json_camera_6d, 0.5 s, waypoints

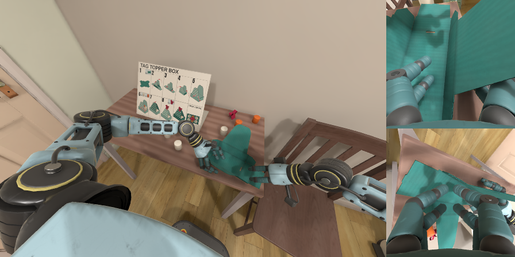R 240 179 506, -47 30 83, -88 -15 -44, 6, tips 19 -11 131, 19 12 131, -19 12 131, -19 -15 131. L 105 161 584, 62 74 26, -52 64 -56, 60, tips 19 38 131, 19 -38 131, -19 -37 131, -19 38 131. Base. Head 27 48. Camera 569, 0 -67 -74
{"right": {"position": [0.240, 0.179, 0.506], "rotation": [0.007, 0.944, -0.331, -0.885, -0.148, -0.442], "gripper": 0.006, "thumb": [0.019, -0.011, 0.131], "index": [0.019, 0.012, 0.131], "middle": [-0.019, 0.012, 0.131], "ring": [-0.019, -0.015, 0.131]}, "left": {"position": [0.105, 0.161, 0.584], "rotation": [0.583, -0.214, -0.784, -0.520, 0.643, -0.562], "gripper": 0.060, "thumb": [0.019, 0.038, 0.131], "index": [0.019, -0.038, 0.131], "middle": [-0.019, -0.037, 0.131], "ring": [-0.019, 0.038, 0.131]}, "base": [0.000, 0.000, 0.000], "head": [0.480, 0.838]}

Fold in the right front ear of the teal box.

{"right": {"position": [0.212, 0.214, 0.486], "rotation": [-0.366, 0.786, -0.499, -0.807, -0.535, -0.251], "gripper": 0.000, "thumb": [0.019, -0.004, 0.131], "index": [0.019, 0.004, 0.131], "middle": [-0.019, 0.004, 0.131], "ring": [-0.019, -0.006, 0.131]}, "left": {"position": [0.106, 0.163, 0.590], "rotation": [0.591, -0.223, -0.775, -0.519, 0.631, -0.577], "gripper": 0.060, "thumb": [0.019, 0.038, 0.131], "index": [0.019, -0.038, 0.131], "middle": [-0.019, -0.057, 0.130], "ring": [-0.019, 0.037, 0.131]}, "base": [0.000, 0.000, 0.000], "head": [0.480, 0.838]}
